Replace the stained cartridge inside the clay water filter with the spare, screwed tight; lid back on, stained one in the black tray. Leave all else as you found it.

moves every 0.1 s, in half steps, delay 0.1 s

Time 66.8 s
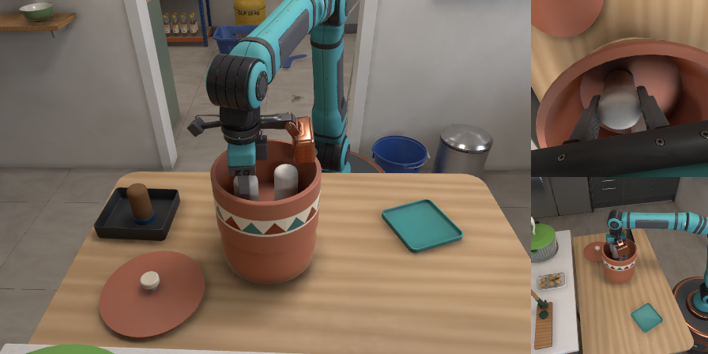C537 R486626407500600500510500600047

R502498502500636500500
R502498502500636500500
R502498502500634500500
R502498502500634500500
R502498502500634500500
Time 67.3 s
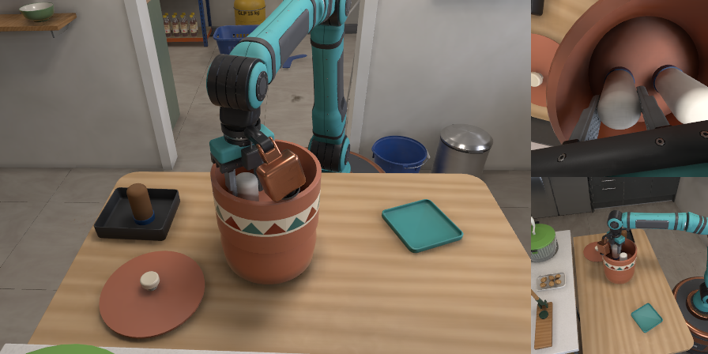C537 R486626407500600500591500541047

R502498502500634500500
R502498502500634500500
R502498502500634500500
R502498502500634500500
R502498502500634500500
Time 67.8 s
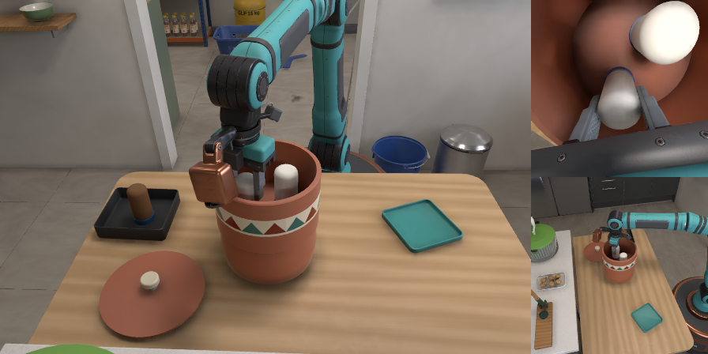C537 R486626407500600500582500442047

R502498502500636500500
R502498502500636500500
R502498502500634500500
R502498502500634500500
R502498502500634500500
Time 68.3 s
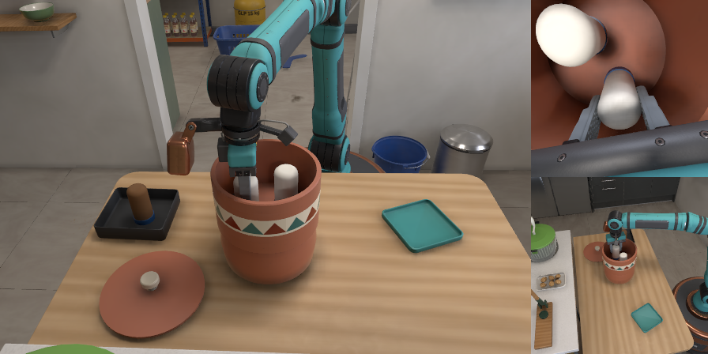C537 R486626407500600500491500400047

R502498502500634500500
R502498502500634500500
R502498502500634500500
R502498502500636500500
R502498502500636500500
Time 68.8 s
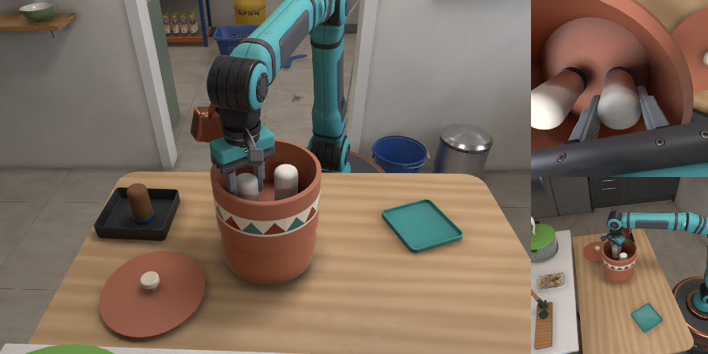C537 R486627407500600500410500457047

R502498502500610500500
R502498502500564500500
R502498502500524500500
hold
hold
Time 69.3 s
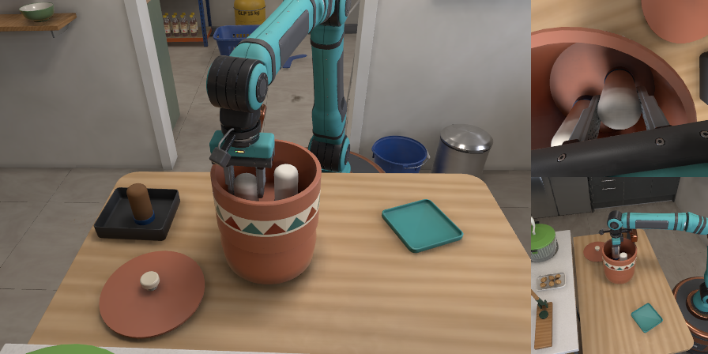C537 R486627407500600500401500516047

hold
R502498502500500500511
hold
hold
hold
R502496504500478500500
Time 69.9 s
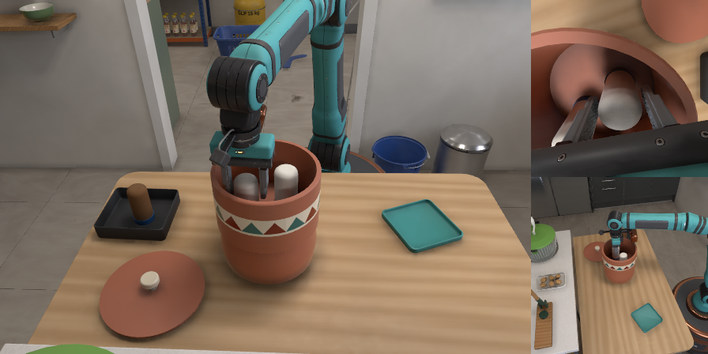C537 R486627407500600500401500516058

R502496504500440500500
R502496502500406500500
R500496502498388500500
R500496502498384500500
R502496504500384500500
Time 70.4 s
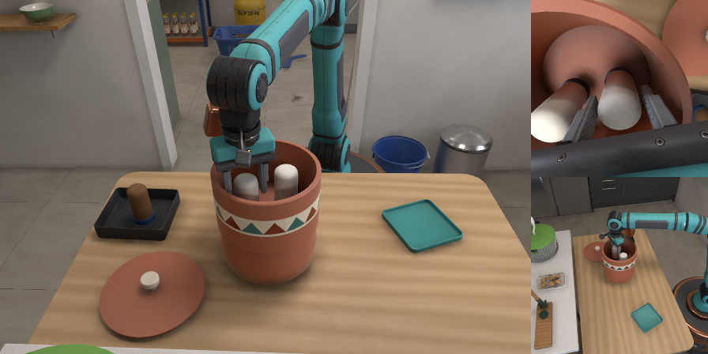C537 R486627407500600500408500461058

R502496502500384502500
R502498502500384502500
R502498502498384500500
R502498504500384500500
R502496502500384500500
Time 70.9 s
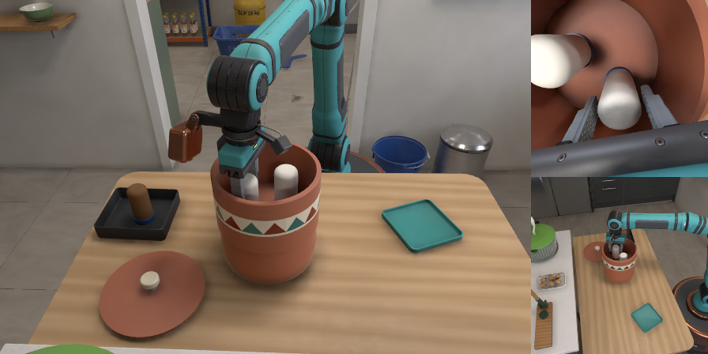C537 R486627407500600500474500404058

R502496502500384500500
R502496502498384500500
R502498502498384500500
R502498504500406500500
R500498502500444500500
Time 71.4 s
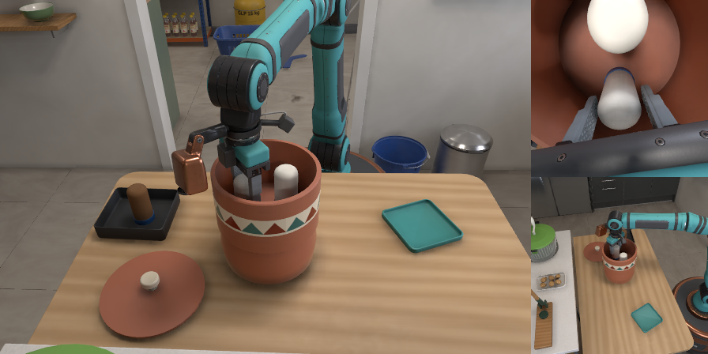C537 R486627407500600500559500419058

hold
R500496502
R502496502500500500460
R502496502500500500460
R502498502500500500460
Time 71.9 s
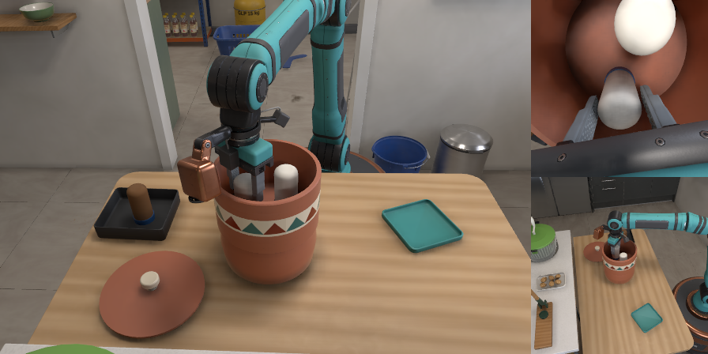C537 R486627407500600500571500430047

R502498502500500500490
R502498502500520500490
R502498502500556500490
R502498502500588500500
R502498502500604500500
R502498502500608500500
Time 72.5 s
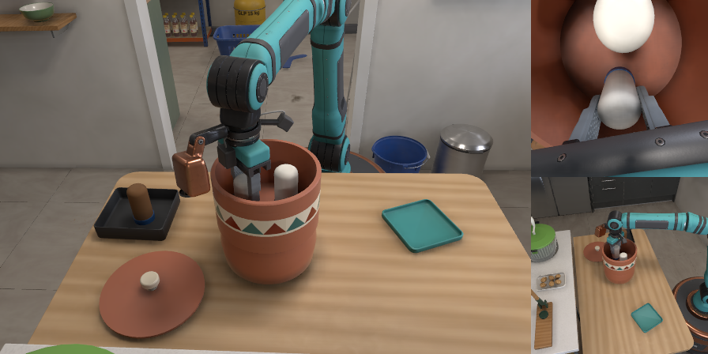C537 R486627407500600500550500413047

R502498502500608500500
R502498502500608500500
R502498502500608500500
R502498502500608500500
R502498502500608502500
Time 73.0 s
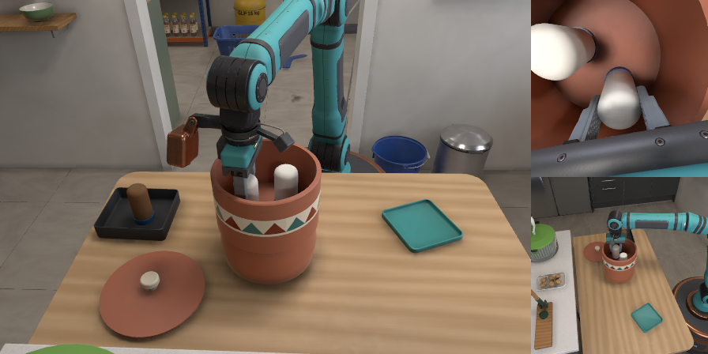C537 R486627407500600500469500405047

R502498502500600502500
R502498502500590502500
R502498502500580502500
R502498502500576502500
R502498502500562500500
